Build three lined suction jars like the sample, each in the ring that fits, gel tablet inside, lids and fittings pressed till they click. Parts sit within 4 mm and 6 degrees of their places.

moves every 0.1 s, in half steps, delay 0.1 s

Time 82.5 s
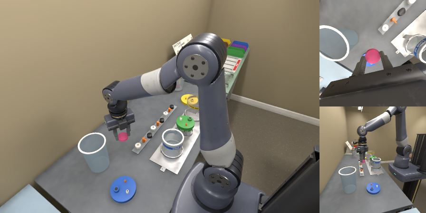C539 R471644377500600500587500550042e532538345

R623500526
R621500525
R623502528
R621504527
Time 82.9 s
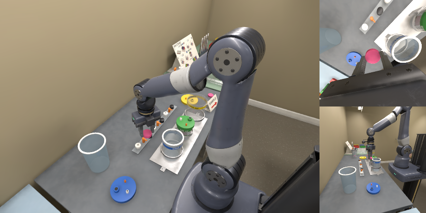C539 R497644382500600500587500550042e548534340

R613508526
R590516520
R562524515
R531526509
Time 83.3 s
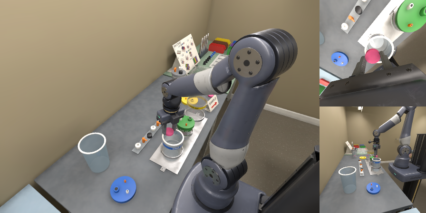C539 R520647387500600499587500550042e557533335

R509522506
R502512502
hold
R500500500
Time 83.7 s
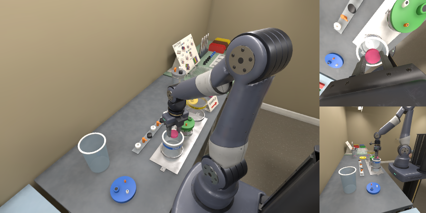C539 R524651388501600499587500550042e555533337

hold
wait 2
R500500502
R498500502
hold
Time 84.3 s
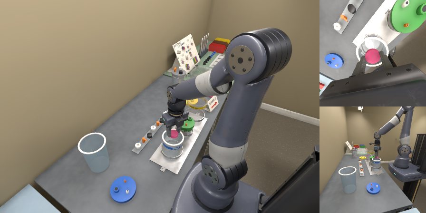C539 R524651388501600500587500550042e555533338

R500500500
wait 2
R501512496
R503528494
R502556498
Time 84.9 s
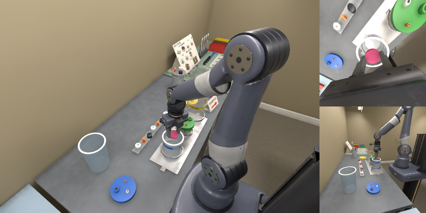C539 R524653388501600500587500550042e555533339

R500582500
R500594500
R500586500
R500558500
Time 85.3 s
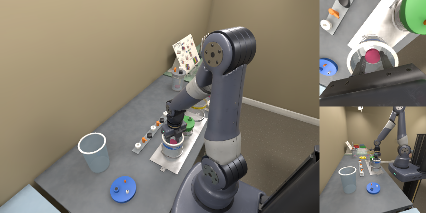C539 R524671387501600499587500550042e546536352

R500530500
R502512500
R502504500500500500506
hold
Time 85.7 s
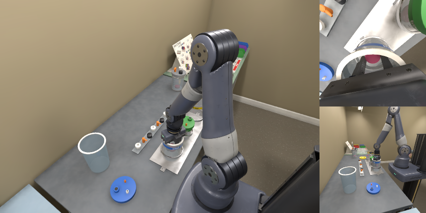C539 R524677388501600499587500550042e541540361

hold
hold
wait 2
R500470498
R500438498
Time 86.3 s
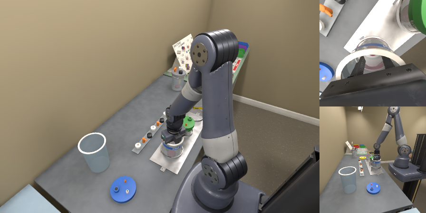C539 R524677388501600499587500550048e540540361

R500410498
R502398500
R502414500
R500438500
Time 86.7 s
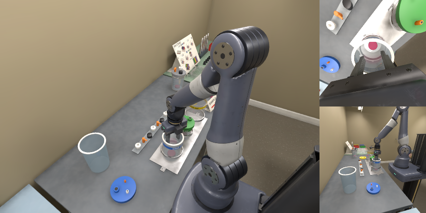C539 R524659387501600500587499550048e551534344

R500466500
R500490500
hold
hold
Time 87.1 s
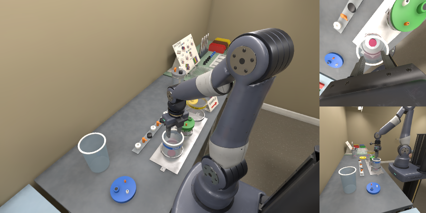C539 R524651387501600500587499550048e556533337

B500499500
B499492500
B497479500
B495465499
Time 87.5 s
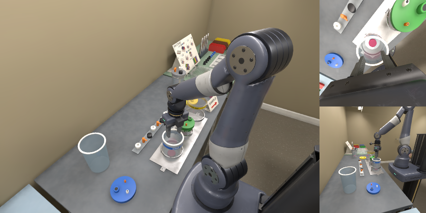C539 R525651388501600500587499550048e556533338

B493453499
B491446499
B491443499
B491443498
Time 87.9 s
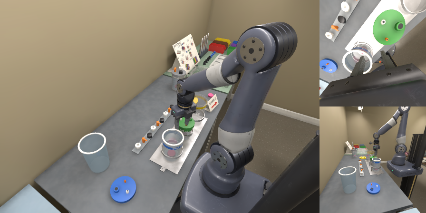C539 R537651403501600499587499550048e568533353

B492448498
B494458499
B496470500
B498485500
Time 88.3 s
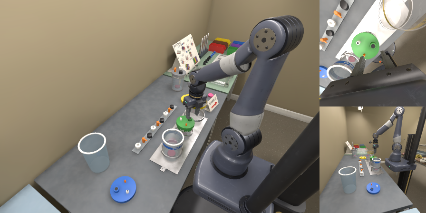C539 R552651421501600499587500549048e582533371

hold
hold
hold
hold
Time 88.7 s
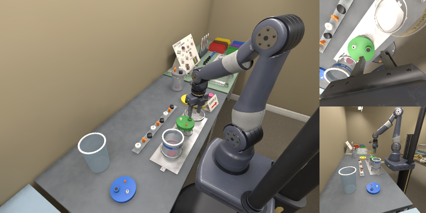C539 R554651424501600499587499549048e585533373

hold
hold
R481484482500482500500
R460470463500462500497
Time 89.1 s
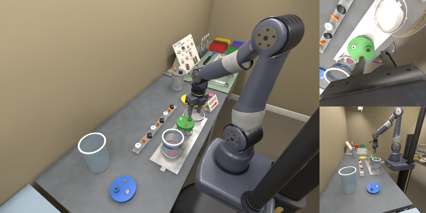C539 R554651424501600499587499549048e585533373

R439476443500444500500
R421490427500428500496
R412500420500420502500
R414504420498420502500
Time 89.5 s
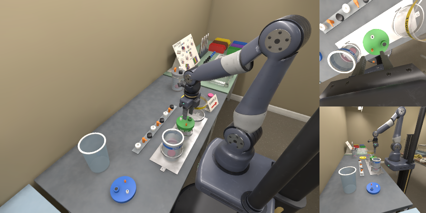C539 R541647413502600501561498579044e587532369

R414506420498418500500
R414508422498420502497
R412514420498418502500
R412518420498418502500
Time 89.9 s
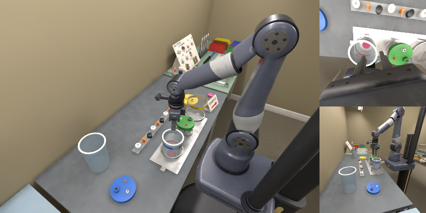C539 R523648396501600501505499600041e580533371

R412524420498420502500
R414530420500420502500
R412540420500418502500
R414544420498420502497
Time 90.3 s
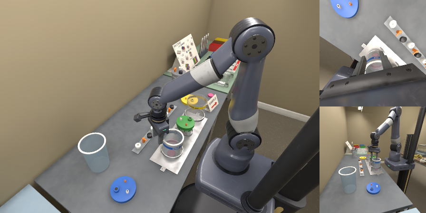C539 R504653378501600501447499585041e564536370

R414550420498420502500
R414554420500418502500
R414556422500418502500
R414556422498420500500
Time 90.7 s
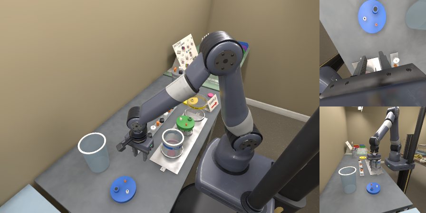C539 R485663361500600501408500539038e544544364

R418558425498422500500
R423560428500426502500
R439558445500440502500
R461550465498462502500
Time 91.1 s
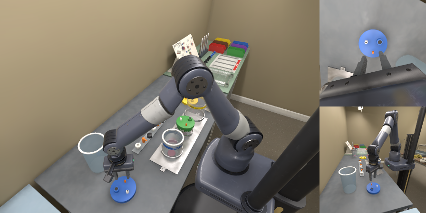C539 R467676344501600501402501482038e526558355

R482536485498482502500
R494524497500494502500
R500512500
hold
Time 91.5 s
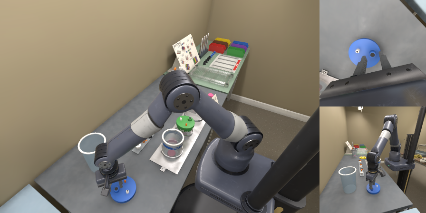C539 R461684340501600500407501464038e520566352

hold
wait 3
R504498503
hold
hold
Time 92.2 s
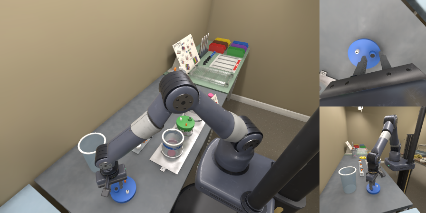C539 R461685340500600500407500464038e519566352

R502498500
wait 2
R501508504
R501518506
R501528504
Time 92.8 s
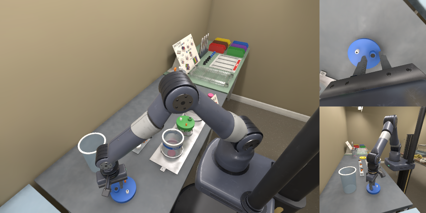C539 R462686340500600500407500464038e519566352

R502532502
R502520502
hold
R502498500
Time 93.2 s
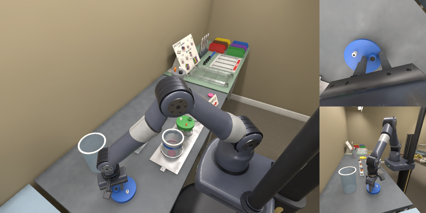C539 R461692341500600500407500464038e517570352

R504500501502500500474
hold
R502498500500500500500
hold
hold
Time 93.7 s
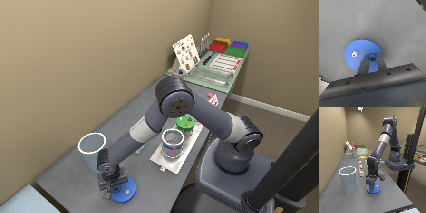C539 R461692340500600501407500464023e517570352

hold
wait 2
R513468508500512500500
R525438519500530500500
R542420536500552500500
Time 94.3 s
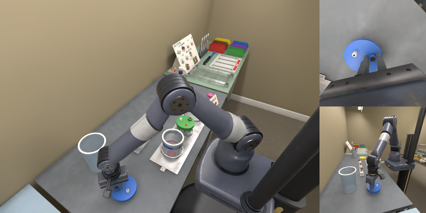C539 R463687341500600501404500470022e518568352

R559420547498570500500
R566424552498578500500
R566430552500580498500
R566434552500582498500
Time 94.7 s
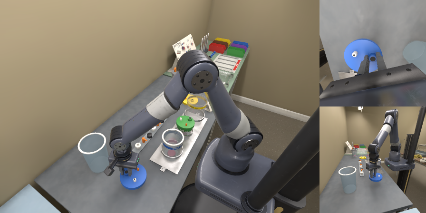C539 R475671351500600500402500522022e531553359

R564438552500582500500
R566438552500582500500
R566440554498580498500
R566446554498578498500
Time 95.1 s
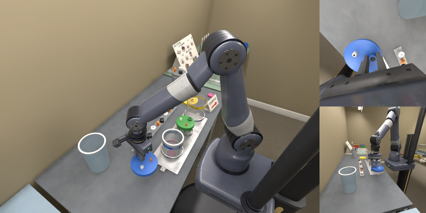C539 R489658362500600500433500574022e548542365

R566450554500580498500
R566458552500582500500
R564466552500580500500
R564472554500580498500
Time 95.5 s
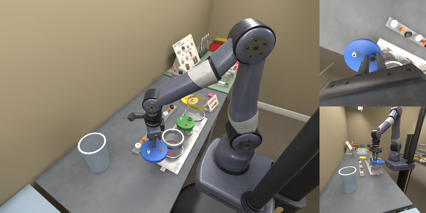C539 R502648373500600500487500599022e565535368

R566478554500582498500
R564486552500580498500
R564492552500580500500
R562500553500578500500
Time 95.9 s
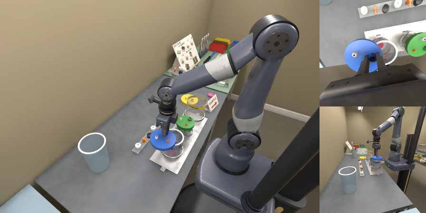C539 R516644384500600500546500589022e579533369

R560506551500576498500
R548514539500560498500
R534520528502544498500
R518524515502522498500
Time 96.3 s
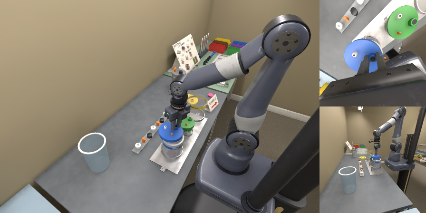C539 R528646394500600500583500555022e586532368

R505522505500506500500
R500514502
hold
hold
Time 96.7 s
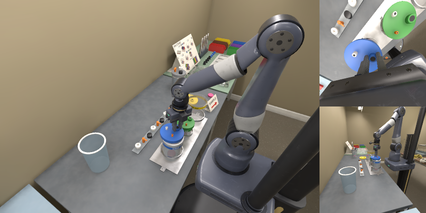C539 R529650395501600500587499550022e584533369

hold
hold
hold
R500500500
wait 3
R500500498
R503502496
R505502495
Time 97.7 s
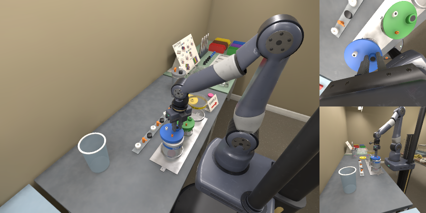C539 R529650395501600500587499550022e583533369

R505502493
R505502493
R505502495
R505502495
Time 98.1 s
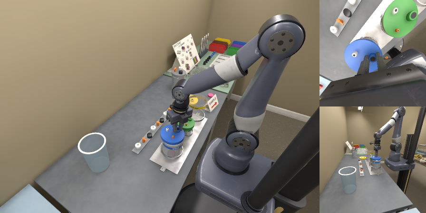C539 R530651393501600500587499550022e584533369

R505502493
R505504495
R502508498
R500510500
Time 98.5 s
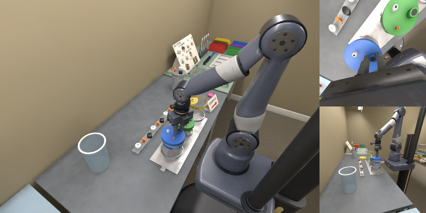C539 R531652392501600500586499550022e585533369

R500510500
R502510500
R502512500
R500512500
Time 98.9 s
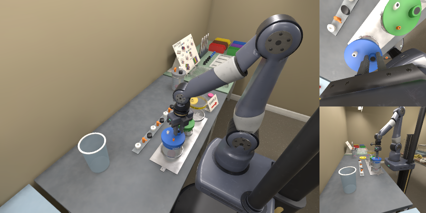C539 R531654392501600500586499550022e582533370

R500510500
R500514500500498500500
R500518500
R500522500
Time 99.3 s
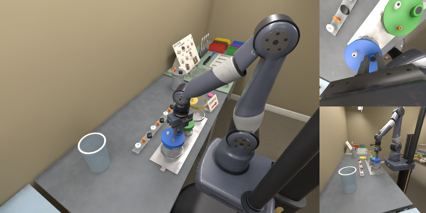C539 R531655392501600500586499550022e581533370

R500500500500500500500
hold
hold
hold
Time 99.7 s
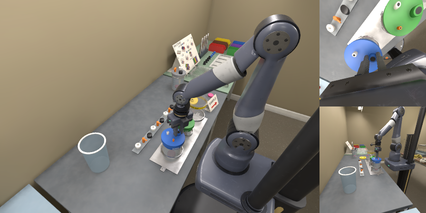C539 R530655392501600500586499550022e581533370

hold
hold
R502500500500500500510
hold
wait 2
